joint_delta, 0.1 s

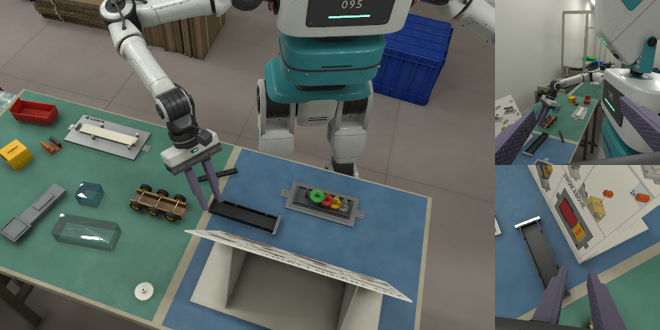R joints 32 83 -43 115 -99 55 -3, 456 -353 95, 39 25 -89, 53 -85 0, 30. L joints 26 56 24 110 -29 94 -22, 288 245 482, -10 -99 -9, -98 8 20, 128. Torso joints 379. Camera 1033 -309 982, -61 5 -79, 7 100 1

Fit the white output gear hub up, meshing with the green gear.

R509487510420510509496500 L501500499500500500500500
